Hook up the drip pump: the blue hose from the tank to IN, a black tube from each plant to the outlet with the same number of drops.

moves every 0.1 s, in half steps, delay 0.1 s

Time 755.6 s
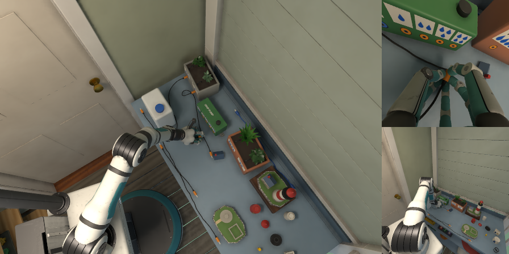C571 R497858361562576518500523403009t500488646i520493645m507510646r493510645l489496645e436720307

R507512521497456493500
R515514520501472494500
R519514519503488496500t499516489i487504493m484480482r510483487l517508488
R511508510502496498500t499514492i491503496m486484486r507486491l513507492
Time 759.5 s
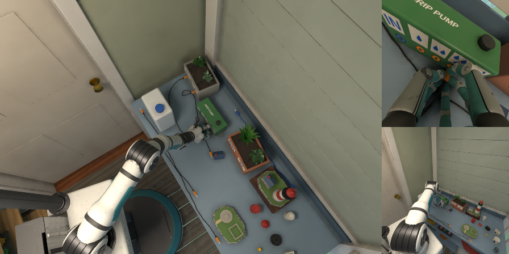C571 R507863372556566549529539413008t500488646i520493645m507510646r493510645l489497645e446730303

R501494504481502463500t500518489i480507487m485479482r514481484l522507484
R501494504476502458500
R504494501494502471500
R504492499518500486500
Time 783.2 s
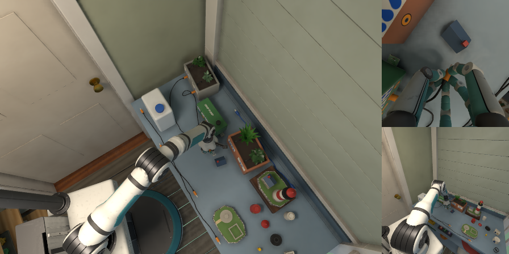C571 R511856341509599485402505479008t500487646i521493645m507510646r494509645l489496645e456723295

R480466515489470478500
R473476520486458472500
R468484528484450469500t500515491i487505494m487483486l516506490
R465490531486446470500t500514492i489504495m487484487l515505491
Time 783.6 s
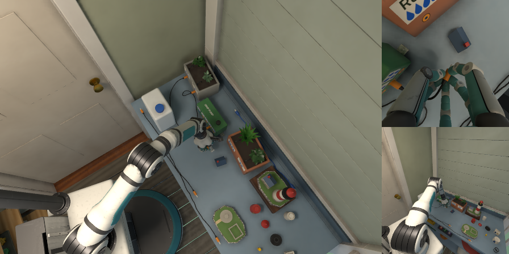C571 R507850345529594482413518454008t500487646i521493645m507510646r494509645l489496645e447717300

R465494531488444470500t500515491i488504494m486483486l516506490
R467494532490442472500t500514491i489504494m487483486l515505490
R467496534491440477500
R466498538495440479500
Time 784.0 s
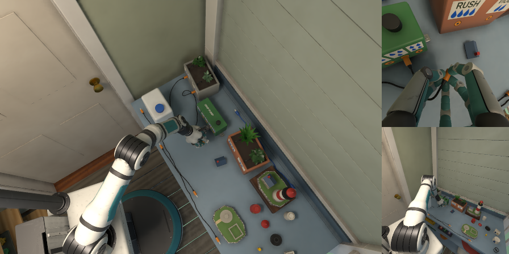C571 R501849353555583492446528421008t500487646i521493645m507510646r494509645l489496645e437714304

R464500539498438484500m487483487
R464500539498436488500t500516490i487505493m486481484r509485489l517506488
R468502540499438492500t500518488i484505491m484479482r511484487l520507486
R468504542501440494500t500519487i482506489m483477479r512482485l522508484
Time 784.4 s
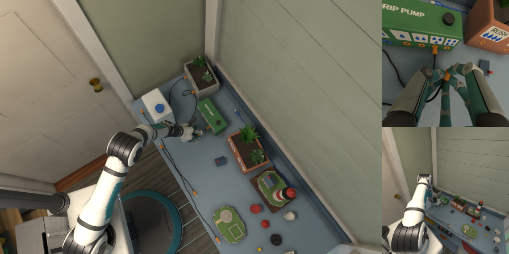C571 R493849362561577518491529405008t500487646i521494645m507510647r494509645l489496645e434712306

R467514548501446496500
R468522556502452498500i482506490r512482486
R479534558504468499500l521507485
R496544554507486497500
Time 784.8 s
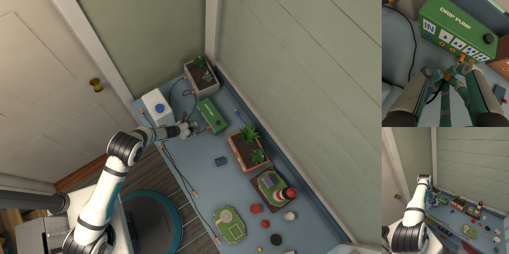C571 R486854375552575540528529408008t500487646i521494645m507510646r494509645l490496645e434718307

R510540542507496497500
R520528527507500497500
R516512512t500518489i484505491m483478481r511484488l520507487
R506504501t500514491i489504495m487483486r507488492l514505491
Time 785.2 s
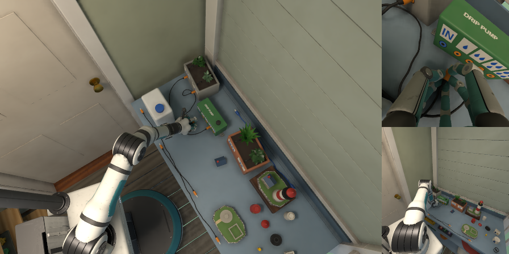C571 R489862383552573544531532410008t500487646i521494645m507510646r494509645l490496645e435728309

hold
hold
R515496506503500496500
R530494516505500495500
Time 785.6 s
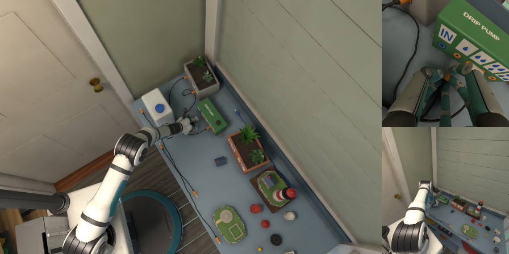C571 R490862384553572545531533411008t500487646i521494645m507510647r493509645l489496645e435729309

R528496514
R517496509
hold
hold
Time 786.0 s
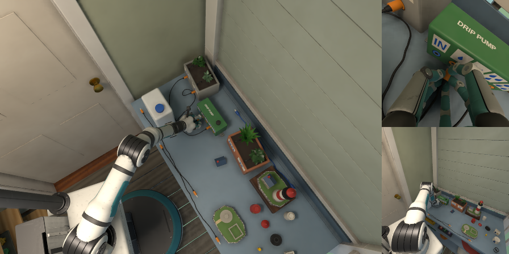C571 R495862387554570546532534411008t500487646i521494645m507510647r493509645l489496645e437732308

hold
R502496498
R502494500498498502500
R502496500
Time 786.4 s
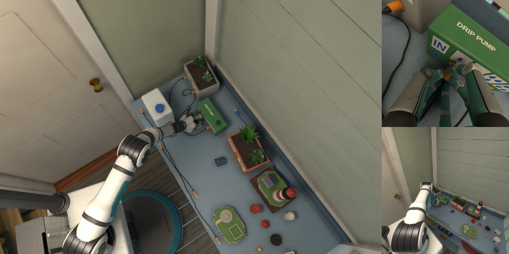C571 R495862387554571546532533411008t500487646i521494645m507510647r493509645l489496645e437731308

R502496500t499515491i490503495m486483485r508489492
R504498499t499516490i489503494m485481484r509488491l515506490
Rt499517489i486504493m484479482r510486489l518507488
R504500499t499519487i484505491m483477479r512483487l520507486
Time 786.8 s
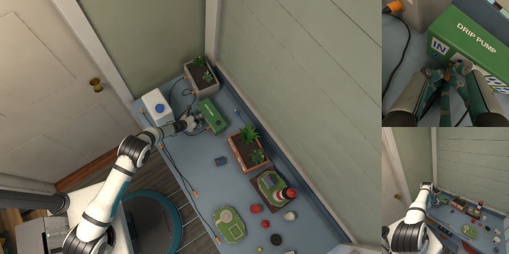C571 R495862387553572546532533411008t500487646i521494645m507510647r493509645l489496645e437732308

Rt499520487i483505491m482477478r513483486l522507485
Rt499520487l521507485
R500496500t499515491i490503495m486482485r508489492l514505491
Rt499515490i489503495m486481484r509488492l515505491
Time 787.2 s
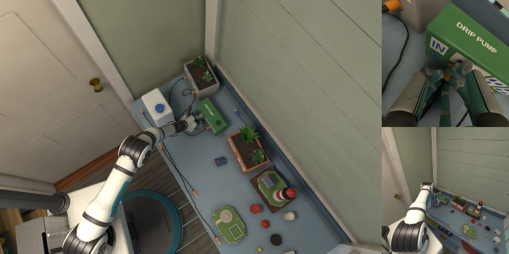C571 R496862387553572545532533411008t500487646i521494645m507510646r493509645l489497645e438732308

R502494500t499517489i486504493m484479482r510486490l518506489
Rt499519487i484505491m483477479r512484487l520507486
Rt499520487i483505491m482476478r513483486l521507485
Rt499520487
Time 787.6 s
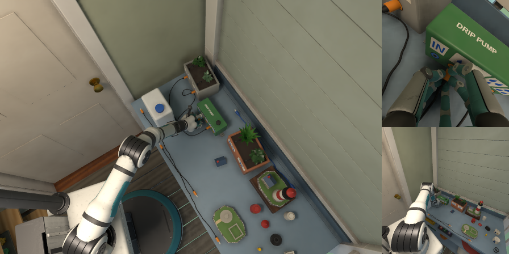C571 R496862388553572545532533411008t500487646i521494645m506510646r493509645l489497645e438732308

Rt499520486
R502494498502500500500t499520486
R502496498510502503500t499520486
R504496499520502505500t499520486
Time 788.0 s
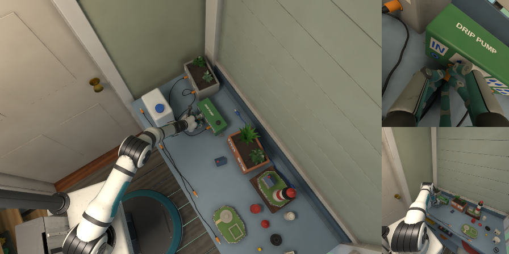C571 R496862388552571547531535412008t500488646i521494645m506510646r493509645l489497645e438732308

R506496499527502506500t499519486
R506496499530504504500t499519487
R504496501518504490500t499519487
R502496502499504476500t499519487
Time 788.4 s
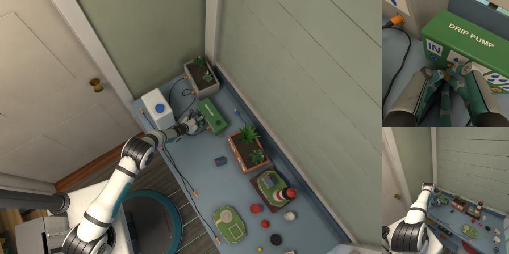C571 R496863388553563557529549418008t500488645i521494645m506510646r493509645l489497645e440734307

R501494504483506465500t499519487
R502492502474506460500t499519487
R504492501490504470500t498519487
R504492499516504486500t498519487
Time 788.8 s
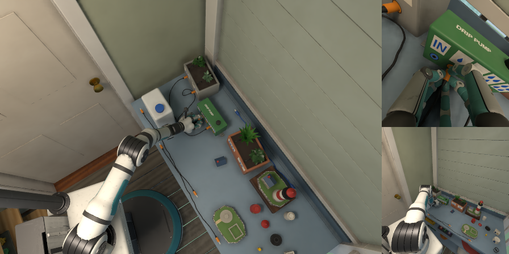C571 R497863388568556548536531412008t500488645i521494646m506510646r493509645l490497645e434740310

R504490499521502495500t498519487i483505490m482476477r513484487
Rt498519487i483506489l520507487
R504490501t498520487r512484487l519507487
Rt498520486i489504493m482476477
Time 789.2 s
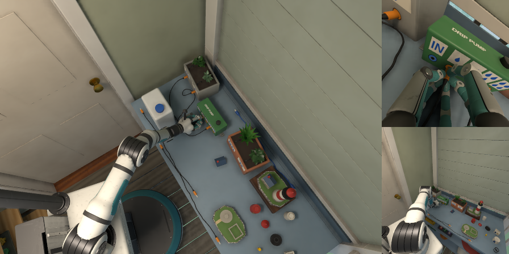C571 R497862388569550552536538415007t500488645i517495643m506510647r494509645l490497644e434741310

Rt498521486m481474475r512483486l520507486
R502496500500502500500t498521485i488504493m481474474r513482485l521508485
R502496500500504502500t498521485
R504496501t498522485
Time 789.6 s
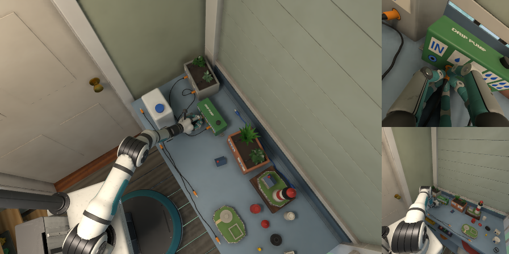C571 R497863388570551551535538414007t500488645i517495643m507510646r494509644l490497644e433742310

R506496503500500502500t498522485r513481485
R510496503507500505500t498522485i488504494
R512498504515500510500t498521484m480473473
R513500506500500500500t498521484i489504494
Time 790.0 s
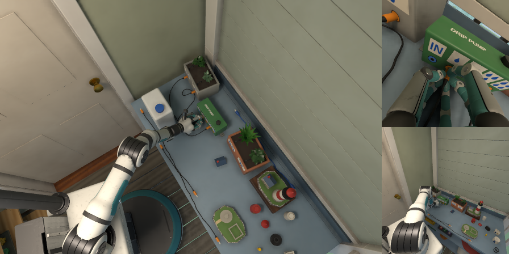C571 R497863388568551553533543416007t500488645i517495643m506511646r494509645l490497644e435741310

R515500508478500485500t498522484l521508485
R515502510493502495500t498521485i489504495r513481484
R517500509522502515500t500518488i481505488m484475478r515479481l524507482
R521500509515500510500
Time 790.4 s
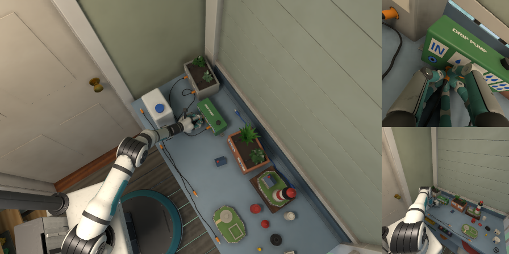C571 R497863389568551552533543416007t500488645i517495642m506511646r494509645l490497644e434742310

R521502511487500492500
R515502508481500489500
hold
R516502504498500498500
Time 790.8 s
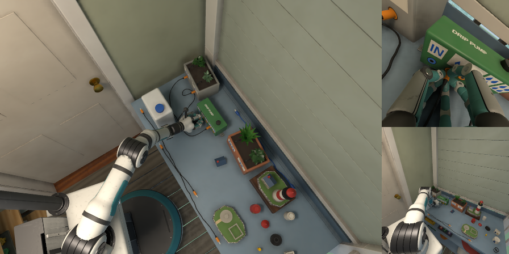C571 R498863389570552549535535413007t500488645i517496642m506511646r494508644l491496644e434743310

R514500504500500498500
R512500504
hold
hold
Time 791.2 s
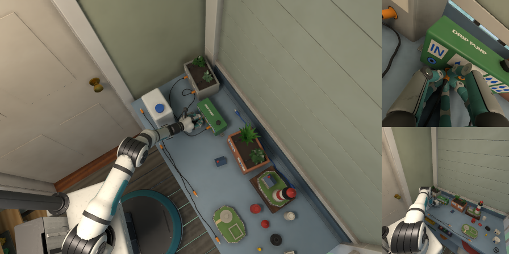C571 R498863389571551549535535413007t500488645i517495642m506510646r494508644l491496644e433743310

R504498499t500517489i483504490m485477480r514481484l522508484
R497498495t500515491i486503492m487479483r512484487l519507487
Rt500514492i489503494m487481485r510486489l517506489
Rt500510494i492502496m490486490r507490492l512504492
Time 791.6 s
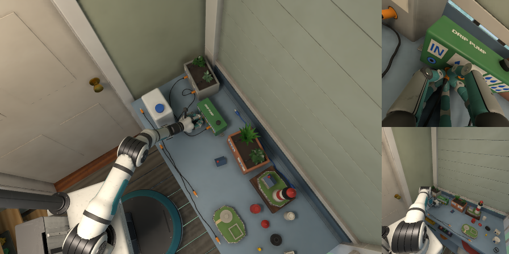C571 R498862389571551549535535413007t500487646i517495642m507510646r494508644l491496644e433743311

R500498498t500504498i497501499m496495497r503496498l504502498
Rt500500499i501500500m499500500r499500500l500501500
Rm500501500l499500500
Rt500500499i501500500r500501499
Rt500500499i502500500m500500499r500501499l499500499
Rt500497500i504499500m502502499r499502500l498499499
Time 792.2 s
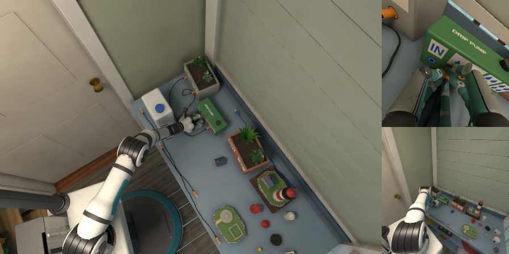C571 R498863389571551549535535413011t500485646i518495642m508512647r493510645l489496645e433742311

Rt500492500i509497502m505506499r495507501l492497500
Rt500492501i509496503m507508499r495507502l491497502
Rt500495501i507497503m505506500r495506502l492498502
Rm502503501r496506502
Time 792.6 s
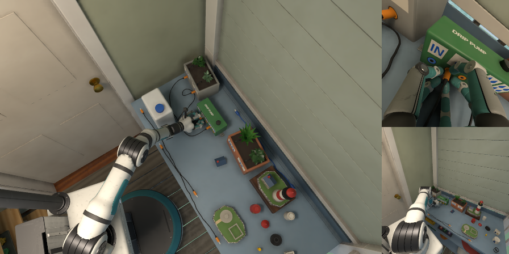C571 R498862389571551549535535413025t500477646i526492644m513518646r490514645l481493646e433742311

R493496493i504499502r495506502
R488490488t500498500i505498502m501501500r493508502l497499500
R478484483l498500501
R473478480t500497500r493507502l497499501
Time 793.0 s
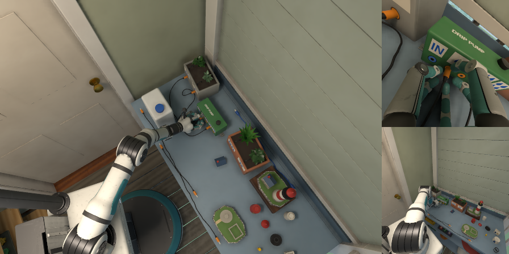C571 R495861387571551549535534413033t500476647i530490646m514520646r486520646l478493646e432739311

R467474477i500500501m501501500r497503501
R467474477i499500500r500499500
R480482483i498501500r502498499
Ri497501500
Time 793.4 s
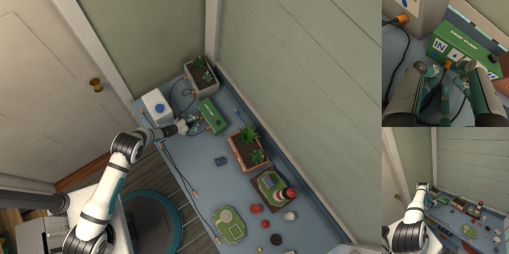C571 R489856383571551549535535413036t500474647i530490647m515520646r483522647l476492647e430732312

Ri497501500
Ri497501500r501499500
R498496498i497501500
R499484496i497501500
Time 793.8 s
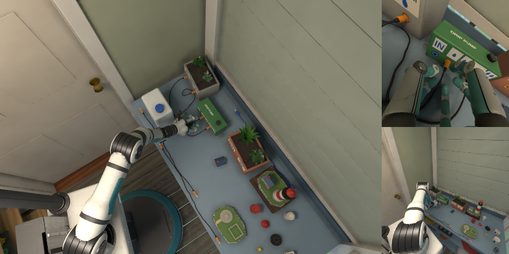C571 R490856383571551549535535413035t500474647i527491647m515521646r485521647l476492647e430732312

R501470494
R503458490
R506452487
R509452483
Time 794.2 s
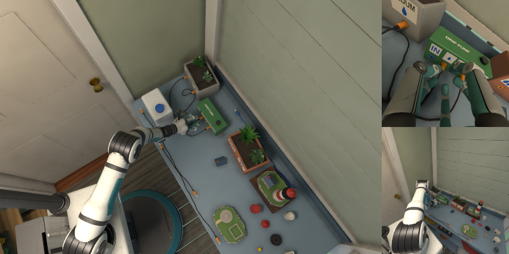C571 R490849382571551549535535413035t500474647i525492647m515521646r485521647l476492647e430724310

R509460481
R506478487
R503492494
hold
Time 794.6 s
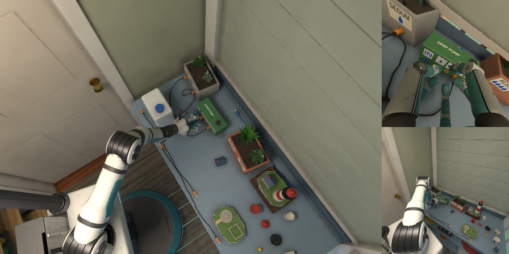C571 R492844379571551549535535413035t500474647i525492647m515521646r485521647l476492647e431719309

hold
B500499500
B504492500
B510479500
B516464500
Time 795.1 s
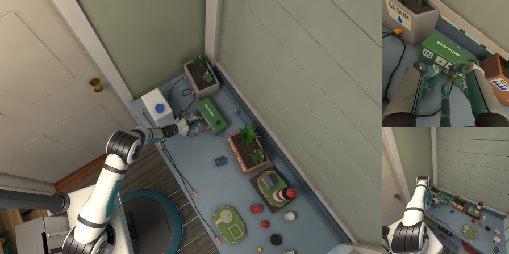C571 R493844378571551548535534413035t500474647i525492647m515521646r485521647l476492647e434719306

B519454500
B521451500
B520453500
B517461500
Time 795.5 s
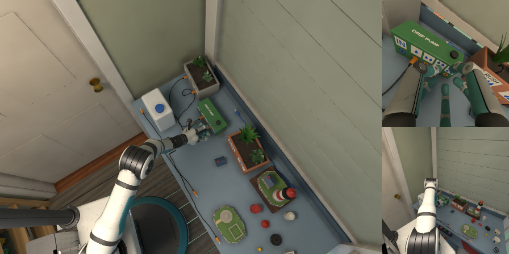C571 R508843361571551549535535413035t500474647i525492647m515521646r485521647l476492647e449719289

B512474500
R494498501 B505489500
hold
hold
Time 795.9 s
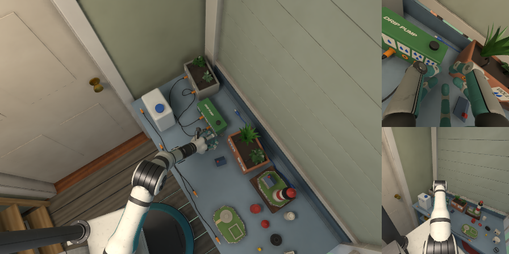C571 R515843353571551549535535413035t500474647i525492647m515521646r485521647l476492647e454719283

hold
hold
hold
hold
